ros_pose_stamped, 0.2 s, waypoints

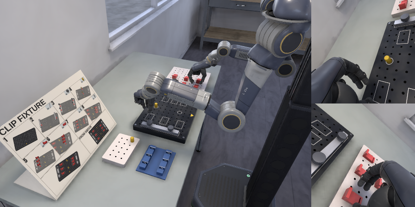R 363 -177 44, -1 0 -100, 100 -1 -1, 31, tips 15 24 124, 24 70 125, 6 70 125, -10 40 66, -21 39 59. L 518 186 68, 1 -2 -100, -70 71 -2, 24, tips 15 -27 124, 23 -66 125, 6 -66 125, -10 -40 66, -21 -39 60. Base. Camera 196 962 709, 28 -76 -59, -94 -35 1
right_pose: {position: {x: 0.3634, y: -0.1774, z: 0.0437}, orientation: {x: -0.709, y: -0.705, z: 0.002, w: 0.002}}
right_gripper: {position: 0.0313}
right_thumb: {thumb_x: 0.0149, thumb_y: 0.0239, thumb_z: 0.1240}
right_index: {index_x: 0.0237, index_y: 0.0702, index_z: 0.1251}
right_middle: {middle_x: 0.0060, middle_y: 0.0703, middle_z: 0.1249}
right_ring: {ring_x: -0.0097, ring_y: 0.0401, ring_z: 0.0660}
right_little: {little_x: -0.0210, little_y: 0.0390, little_z: 0.0593}
left_pose: {position: {x: 0.5179, y: 0.1862, z: 0.0682}, orientation: {x: 0.379, y: -0.925, z: 0.012, w: 0.002}}
left_gripper: {position: 0.0238}
left_thumb: {thumb_x: 0.0147, thumb_y: -0.0274, thumb_z: 0.1241}
left_index: {index_x: 0.0234, index_y: -0.0660, index_z: 0.1251}
left_middle: {middle_x: 0.0059, middle_y: -0.0664, middle_z: 0.1250}
left_ring: {ring_x: -0.0101, ring_y: -0.0404, ring_z: 0.0662}
left_little: {little_x: -0.0211, little_y: -0.0388, little_z: 0.0596}
base: {forward: 0.0000, left: 0.0000, turn_left: 0.000}

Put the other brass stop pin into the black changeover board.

right_pose: {position: {x: 0.3634, y: -0.1775, z: 0.0435}, orientation: {x: -0.709, y: -0.705, z: 0.002, w: 0.002}}
right_gripper: {position: 0.0310}
right_thumb: {thumb_x: 0.0150, thumb_y: 0.0238, thumb_z: 0.1240}
right_index: {index_x: 0.0237, index_y: 0.0705, index_z: 0.1251}
right_middle: {middle_x: 0.0060, middle_y: 0.0701, middle_z: 0.1254}
right_ring: {ring_x: -0.0098, ring_y: 0.0406, ring_z: 0.0658}
right_little: {little_x: -0.0215, little_y: 0.0390, little_z: 0.0595}
left_pose: {position: {x: 0.5197, y: 0.2360, z: 0.0685}, orientation: {x: 0.380, y: -0.925, z: 0.009, w: 0.003}}
left_thumb: {thumb_x: 0.0148, thumb_y: -0.0268, thumb_z: 0.1241}
left_index: {index_x: 0.0234, index_y: -0.0661, index_z: 0.1251}
left_ring: {ring_x: -0.0101, ring_y: -0.0404, ring_z: 0.0661}
left_little: {little_x: -0.0208, little_y: -0.0386, little_z: 0.0597}
base: {forward: 0.0000, left: -0.0001, turn_left: 0.000}
